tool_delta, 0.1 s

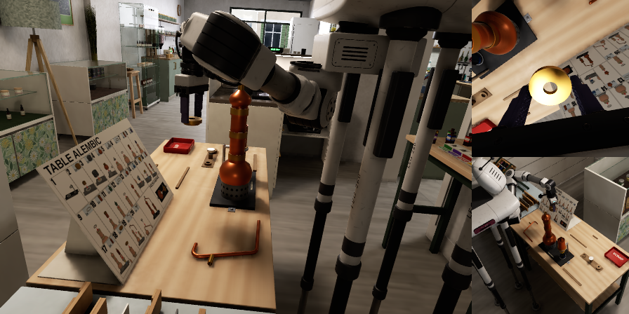R -116 211 876, -1 100 -1, -41 -2 -91, 59. Base. Camera 511, 2 35 94, 100 -6 0

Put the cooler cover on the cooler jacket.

R493443495501499492494 B500500500
